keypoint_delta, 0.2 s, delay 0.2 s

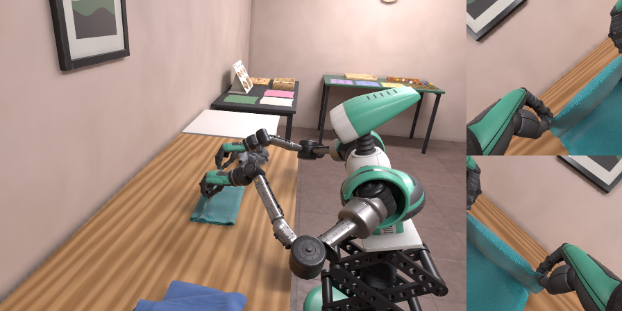R -33 625 1361, -45 90 -3, -89 -45 -4, 0, tips 15 38 125, 24 53 126, 9 53 126, -11 43 56, -22 42 51. L -74 623 1111, -41 90 15, 84 44 -32, 0, tips 16 -39 125, 26 -51 126, 8 -51 126, -10 -43 56, -22 -42 51. Base. Camera 1540, 1 39 92, 100 -3 0

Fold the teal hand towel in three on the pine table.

R513508500494497497494496497t502523490i497487495m497488493r500500500l501499500 L512507497495498502496497502t501478491i495512495m497510494r500500500l500500500 B500500500
